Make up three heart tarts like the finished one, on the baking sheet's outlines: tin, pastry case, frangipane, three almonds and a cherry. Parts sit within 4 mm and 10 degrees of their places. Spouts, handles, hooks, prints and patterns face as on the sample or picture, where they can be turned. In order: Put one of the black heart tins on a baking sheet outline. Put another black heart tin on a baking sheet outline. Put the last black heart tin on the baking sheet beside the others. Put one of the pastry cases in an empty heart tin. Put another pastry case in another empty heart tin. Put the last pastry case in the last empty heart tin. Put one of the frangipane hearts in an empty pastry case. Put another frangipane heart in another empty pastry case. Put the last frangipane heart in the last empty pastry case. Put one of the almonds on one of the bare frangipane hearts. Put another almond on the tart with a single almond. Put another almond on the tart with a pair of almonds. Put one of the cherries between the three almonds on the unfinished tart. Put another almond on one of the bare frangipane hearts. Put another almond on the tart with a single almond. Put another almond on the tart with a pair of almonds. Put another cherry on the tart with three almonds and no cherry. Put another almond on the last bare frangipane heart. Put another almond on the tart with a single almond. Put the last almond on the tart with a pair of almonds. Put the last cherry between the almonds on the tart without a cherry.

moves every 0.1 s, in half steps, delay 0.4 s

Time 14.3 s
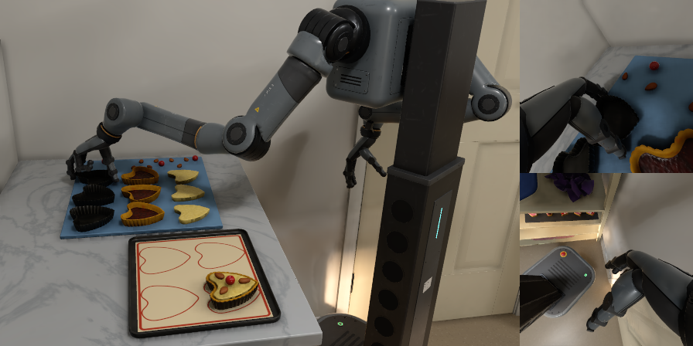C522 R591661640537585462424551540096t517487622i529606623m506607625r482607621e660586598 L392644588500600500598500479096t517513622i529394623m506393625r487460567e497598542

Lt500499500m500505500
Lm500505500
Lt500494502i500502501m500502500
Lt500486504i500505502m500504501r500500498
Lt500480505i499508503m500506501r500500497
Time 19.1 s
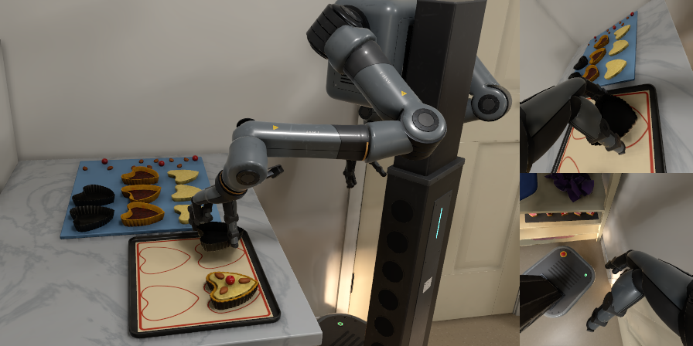C522 R591661640537585462424551540096t517487622i529606623m506607625r482607621e660586598 L482638502500600500572500431094t517508623i529395624m506399625r486457556e583579504

L500524500
L497530501
L497528501
L497520501
L500514500
L500510500
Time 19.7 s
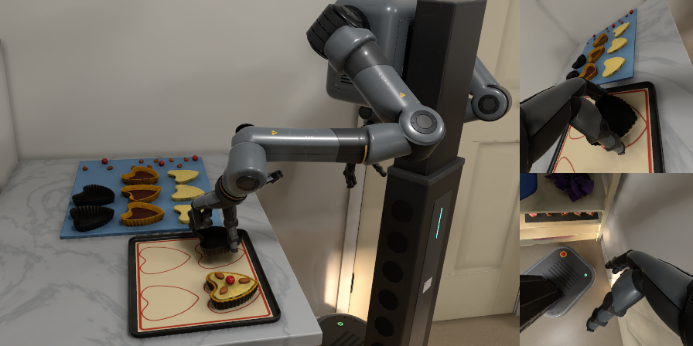C522 R591661640537585462424551540096t517487622i529606623m506607625r482607621e660586598 L482642502500600500572500431094t517508623i529395624m506399625r486457556e582580505

hold
hold
L500500500
hold
Lt500489503i500507502m500507501
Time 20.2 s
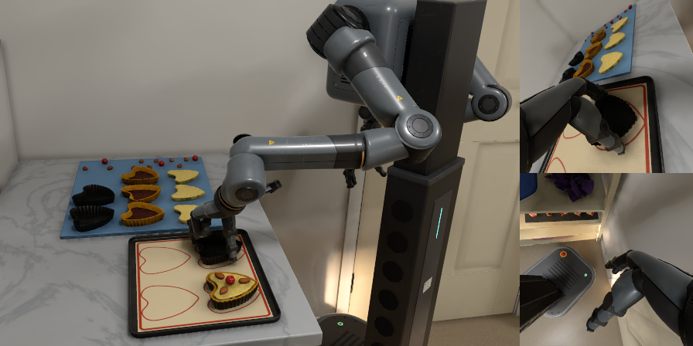C522 R591661640537585462424551540096t517487622i529606623m506607625r482607621e660586598 L482646502500600500572500431094t517508623i529395624m506399625r486457556e581582505

Lt500496501i500502501m500502500
Lt500501500i500499500m500499500
Li500498499m500498500
Lt500501500m500498500
Lt500501500m500498500
Lt501502500m500497500
hold
Li500497499
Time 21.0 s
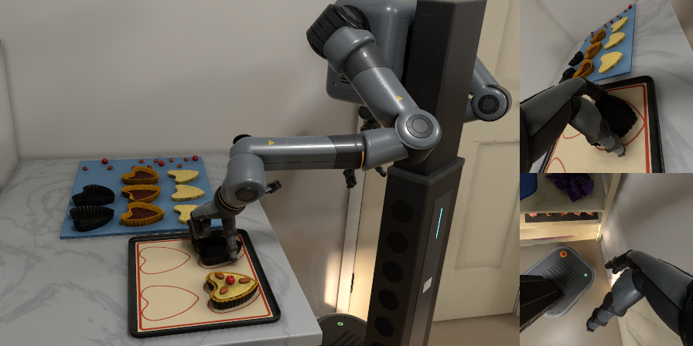C522 R591661640537585462424551540096t517487622i529606623m506607625r482607621e660586598 L482646502500600500572500431096t516511622i529395624m506397625r486457556e581582505

hold
Li500496499
Li500499500
L500498500
L500490500m500499500r500500501
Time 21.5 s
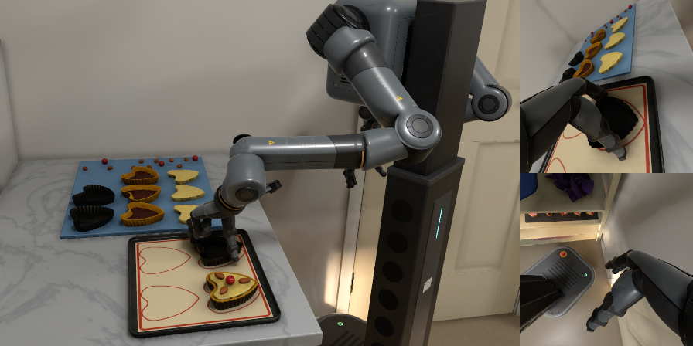C522 R591661640537585462424551540096t517487622i529606623m506607625r482607621e660586598 L482646502500600500572500431096t517514621i529395624m506394625r486457556e581582505

L500478500r500501505
L496458505r500503506
L487444509500496500500r500502507
L464448525500484500500r500501505
L441464541500472500500r500500504
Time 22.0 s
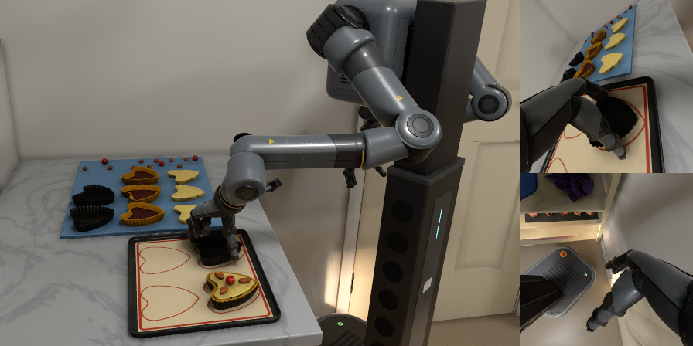C522 R591661640537585462424551540096t517487622i529606623m506607625r482607621e660586598 L482645502500600500572500431096t517513621i529395624m506394625r486457557e581581505

L426480550500464500500e465542515
L423490553500462500500e457554522
L423496553500460500500e450554523
L423500553499460502500e445540510
L423500553499460502500e440540514
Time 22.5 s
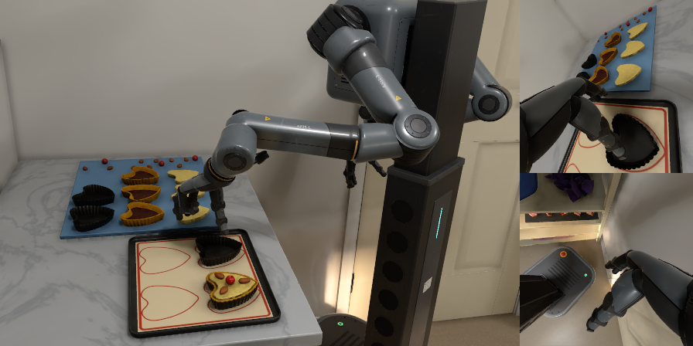C522 R591661640537585462424551540096t517487622i529606623m506607625r482607621e660586598 L472633509500600500582500442096t517513621i529395624m506394625r487459566e580581504

L425502553499462502500
L425502553500460500500
L425502553500460500500
L422500554499460502500
L423500553497462501500
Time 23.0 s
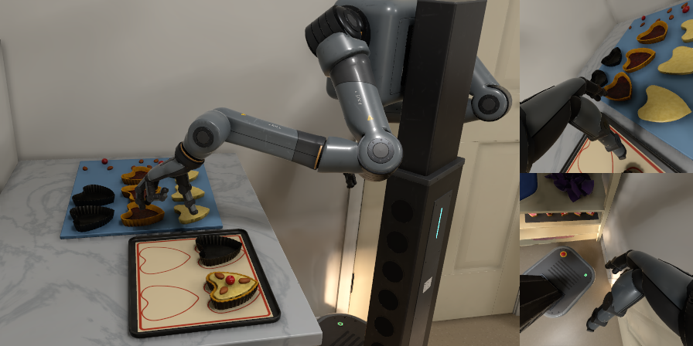C522 R591661640537585462424551540096t517487622i529606623m506607625r482607621e660586598 L452632522500600500597500476096t517513621i529395624m506394625r487459566e565594508

L425502553498462499500
L425502553500460500500
L423502553500460500500
L423502553500462500500
L425504553497462501500
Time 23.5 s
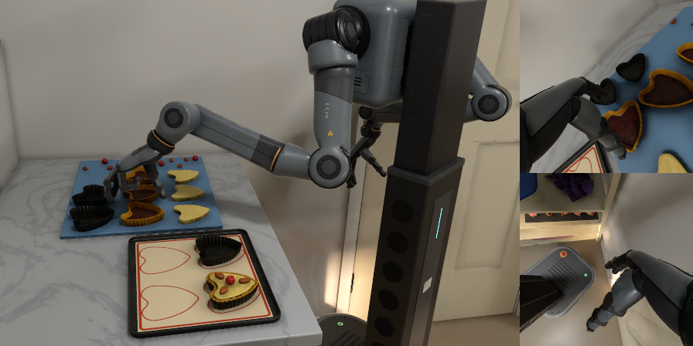C522 R591661640537585462424551540096t517487622i529606623m506607625r482607621e660586598 L429632538500600500599500516096t517513621i529395624m506394625r487459566e539608526

L427506552497460501500
L432508548499460502500
L442510539500462500500
L461514526500472500500
L480514515499480502500
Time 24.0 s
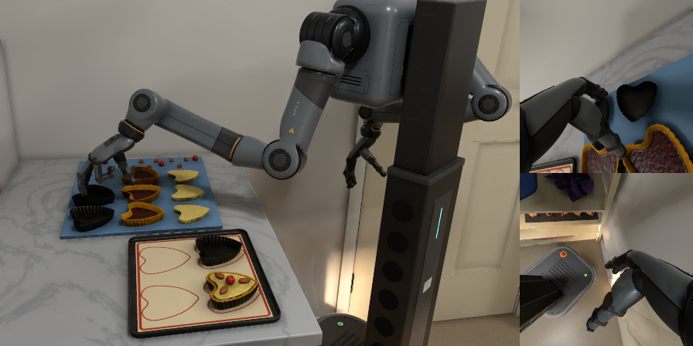C522 R591661640537585462424551540096t517487622i529606623m506607625r482607621e660586598 L410633551500600500588500548096t517513621i529395624m506394625r487459566e520609540

L493508506
hold
L501500498500500500500
hold
L500500500
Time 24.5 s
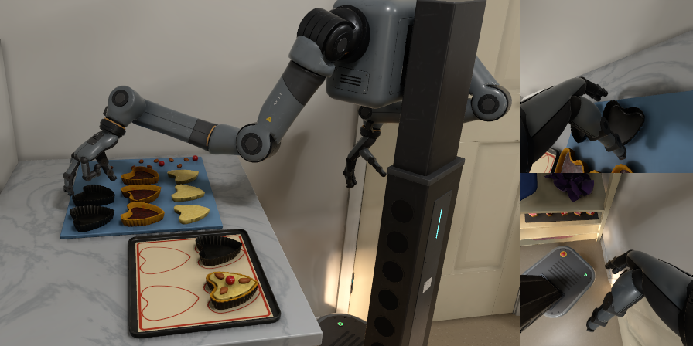C522 R591661640537585462424551540096t517487622i529606623m506607625r482607621e660586598 L399635558500600500572500570096t517513621i529395624m506394625r487459566e504604554

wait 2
L502510501
L502520501500498500500
L502530501
L502534501
L502532501
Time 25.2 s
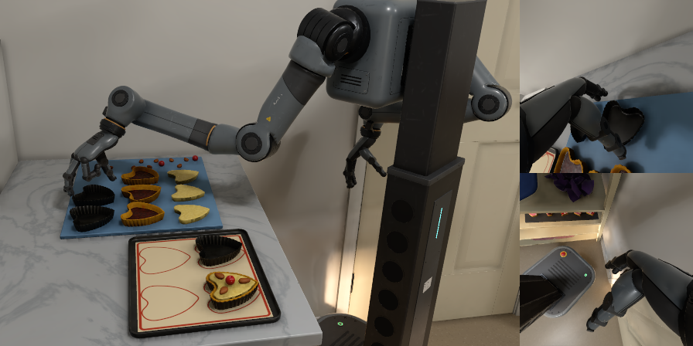C522 R591661640537585462424551540096t517487622i529606623m506607625r482607621e660586598 L399636558499600500571500570096t517513621i529395624m506394625r487459566e504604554

L500520500
L500508500
hold
Lt500498501
hold
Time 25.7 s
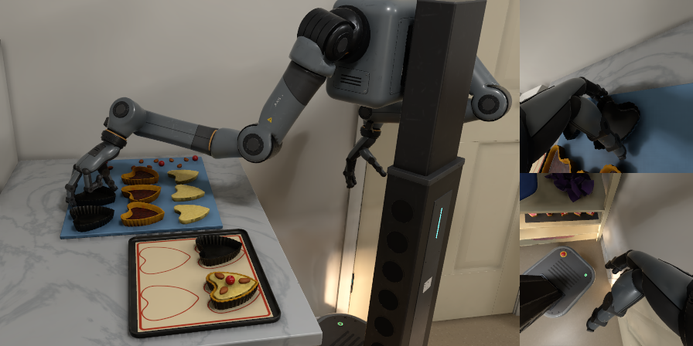C522 R591661640537585462424551540096t517487622i529606623m506607625r482607621e660586598 L399644559500600500571500571096t517514621i529395624m506394625r487459566e505604554

Lt500495502i500501500m500502500
Lt500497501m500504499
hold
Lt500499500m500505500
Lt500499500m500506500
Lm500506500
Lm500505500
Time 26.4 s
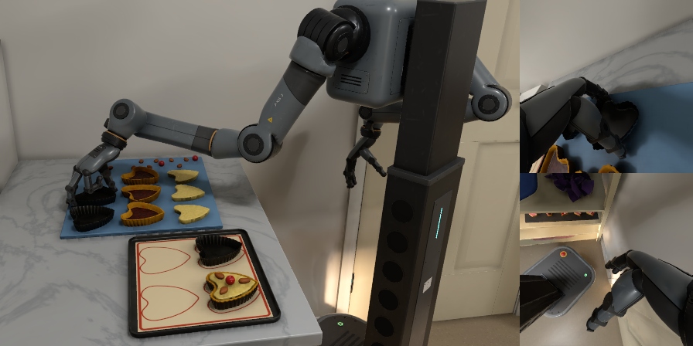C522 R591661640537585462424551540096t517487622i529606623m506607625r482607621e660586598 L399644559499600500571501571096t517513622i529396624m506397624r487459566e505604554

Lt500496502m500501501
Lt500485504i500501501m500503501
Lt500478504i500505501m500506500r500500497
L500502500t500475504i500508502m500510499
Li499509502m500512499r500500497
Lt501480503i499510503m500513500r500500497
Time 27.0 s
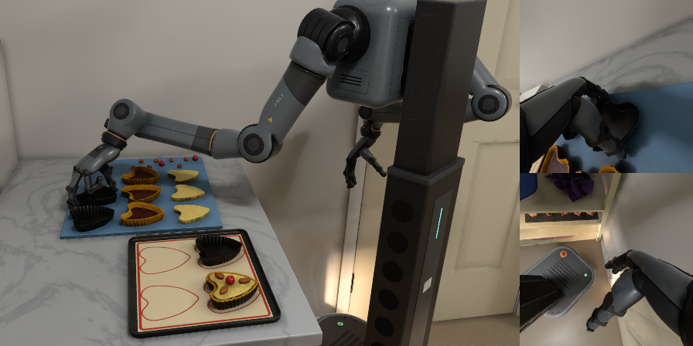C522 R591661640537585462424551540096t517487622i529606623m506607625r482607621e660586598 L399644558499600500571501571096t517514621i529397625m506403625r487459566e505604554

hold
Lr500500497
L500500500
L500490500t501480503m500512500r500499497
L501478498
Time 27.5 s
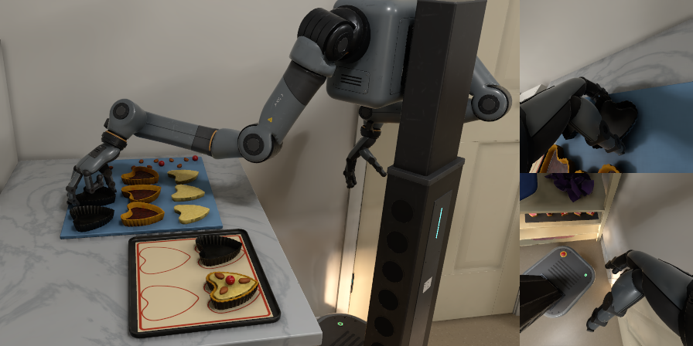C522 R591661640537585462424551540096t517487622i529606623m506607625r482607621e660586598 L399644559500600500571500571093t516509623i529396624m506401624r487459562e505604554

L503454493
L511438481r500499498e500500485
L529444452500498500500e517508468
L547464422500496500500
L556482407501494498500
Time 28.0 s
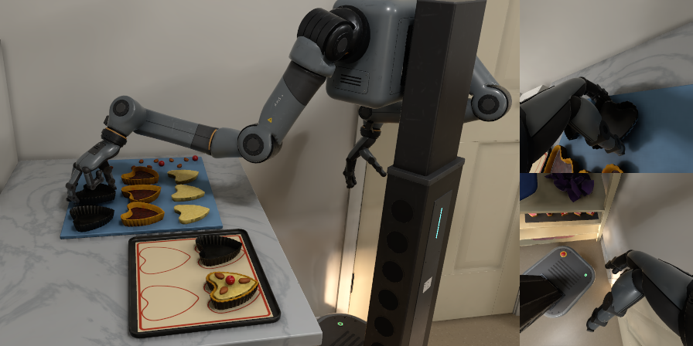C522 R591661640537585462424551540096t517487622i529606623m506607625r482607621e660586598 L400639558500600500571500571093t516509623i529397624m506402625r487458558e505604554

L560492404501494498500
L559498406500492500500
L557500405498490499500
L558500403498488499500
L560500404500488500500e551502462
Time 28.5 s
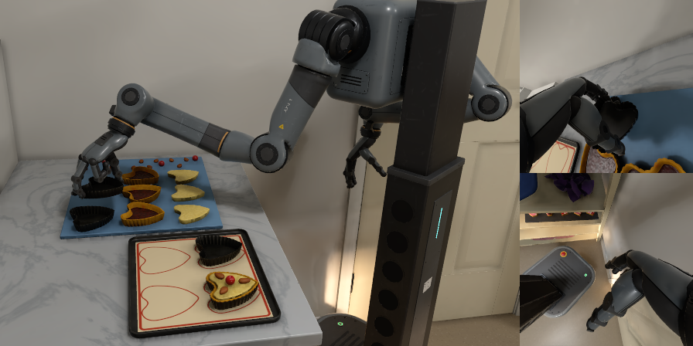C522 R591661640537585462424551540096t517487622i529606623m506607625r482607621e660586598 L410630541500600500569500573093t516509623i529397624m506402625r486457556e512607546

L560498404500486500500e548500463
L558498403500486500500e546498462
L558500403500486500500t502480503i499511503e549490446
L559500406498488499500e549486446
L560498404498488499500e546488462
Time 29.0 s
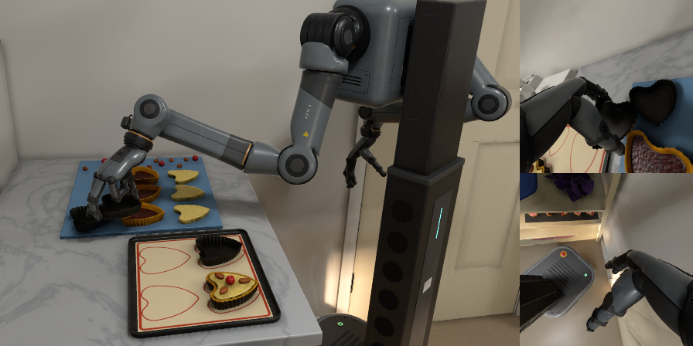C522 R591661640537585462424551540096t517487622i529606623m506607625r482607621e659586598 L428630513499600500560500580093t516509623i529397624m506402625r486457556e529610534

L560500404500486500500e540490475
L559500406500486500500e540488476
L559500406498488499500
L557504405498490499500
L556510407500490500500
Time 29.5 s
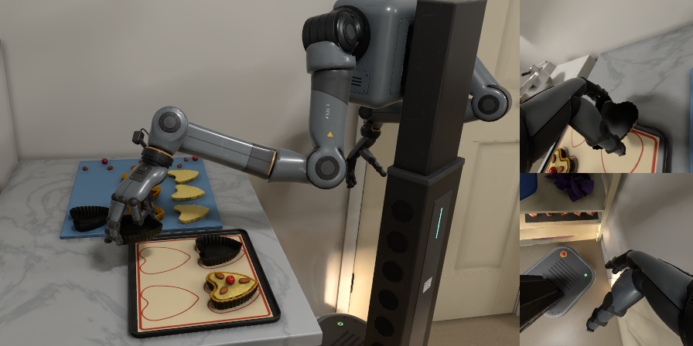C522 R591661640537585462424551540096t517487622i529606623m506607625r482607621e660586598 L442630489499600500551500586093t517510623i529397625m506403625r486457556e540608524

L550520420500492500500
L540526437
L524526463500496500500
L510522483
L502514496
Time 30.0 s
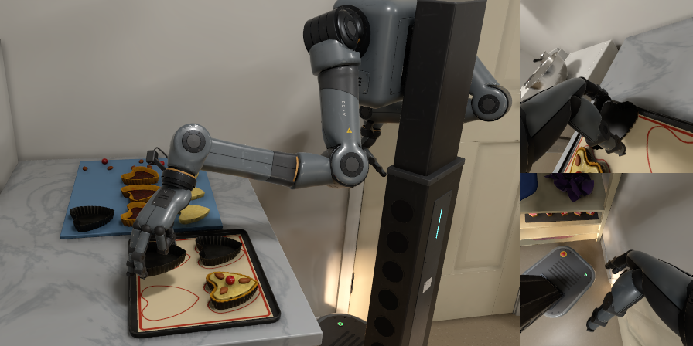C522 R591661640537585462424551540096t517487622i529606623m506607625r482607621e660586598 L457632464500600500542500591093t517510623i529397625m506403625r486457556e550604519

L500504500498500499500
hold
hold
hold
L500506500
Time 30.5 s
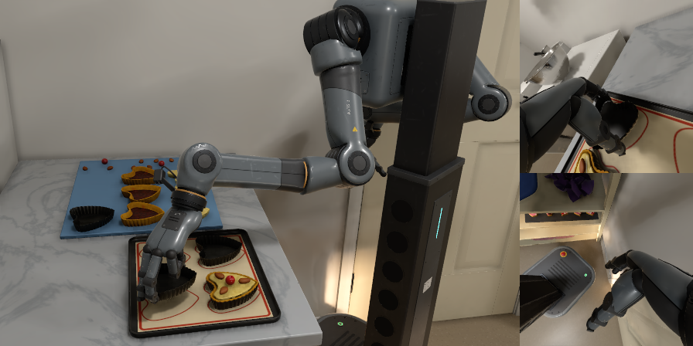C522 R591661640537585462424551540096t517487622i529606623m506607625r482607621e659586598 L462638457500600500540500592093t517510623i529397625m506403625r486457556e553603518

L500514500
L500524500
L499530497
L499528497
L500520500
L502514501t500480504
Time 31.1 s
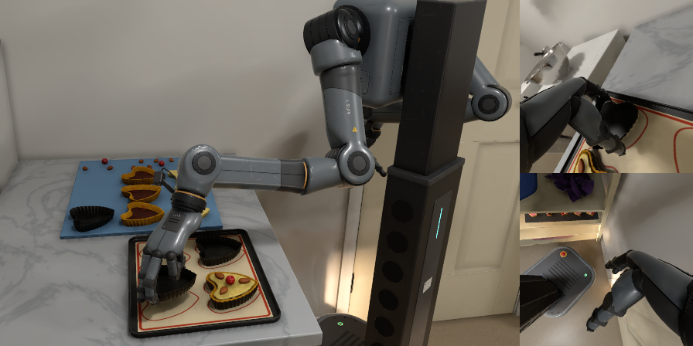C522 R591661640537585462424551540096t517487622i529606623m506607625r482607621e660586598 L462640457500600500540500592093t517510623i529397625m506403625r486457556e553604519

L502510501
hold
hold
Lt501485503i499507502m500508500
Lt500495501i500502501m500503500
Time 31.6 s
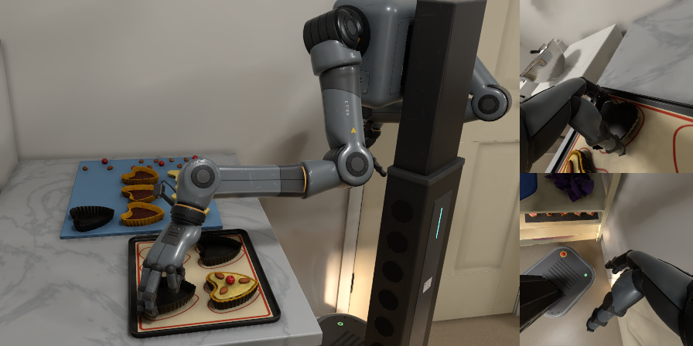C522 R591661640537585462424551540096t517487622i529606623m506607625r482607621e660586598 L462646456500600500540500592094t517511622i529398625m506403625r486457556e553604520

Lt500501500i500499500m500499500
Lt500501500
Lt500501500i500498499m500498500
Lt500501500i500498499m500497500
Lt501502499m500493500r500501502
Lt501501500m500492500r500501505
Lt501499501i500499500m500495500r500501505
Lt500498501r500501506
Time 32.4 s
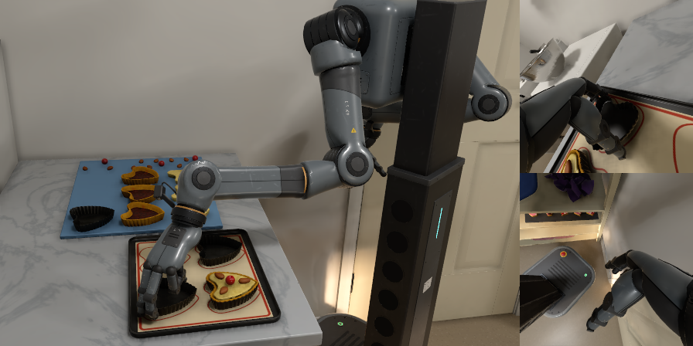C522 R591661640537585462424551540096t517487622i529606623m506607625r482607621e660586598 L462646457500600500540500592096t516514621i529396624m506401625r486457556e553604520

Lr500501505
Lr500501504
Lr500500503
hold
hold
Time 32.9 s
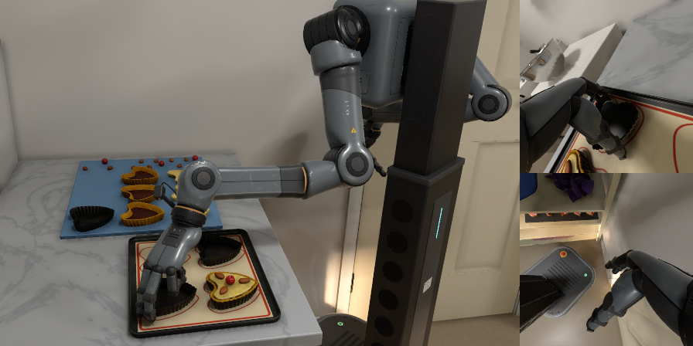C522 R591661640537585462424551540096t517487622i529606623m506607625r482607621e660586598 L462646456500600500540500592096t517514622i529394623m506393625r487459562e553604520

L500490500
L500478500e502494490
L496458505e500494487
L489444515502498501500e492496490
L467448542
L448460569500498500500
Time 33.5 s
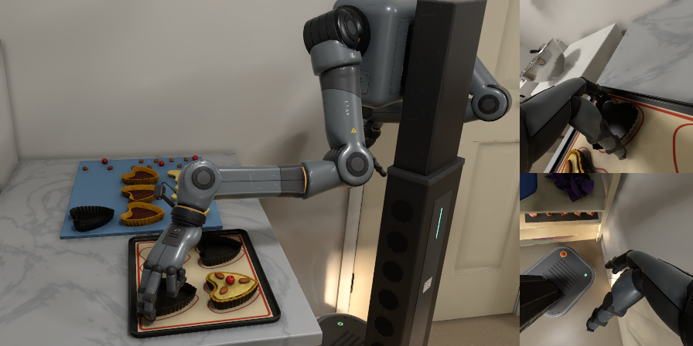C522 R591661640537585462424551540096t517487622i529606623m506607625r482607621e660586598 L462645456500600500540500592096t517514622i529394623m506393625r487459567e553604519

L437480583498496499500
L434492586500494500500
L433498588501492498500
L434500586501490498500e437510526
L436502587500490500500e438506529
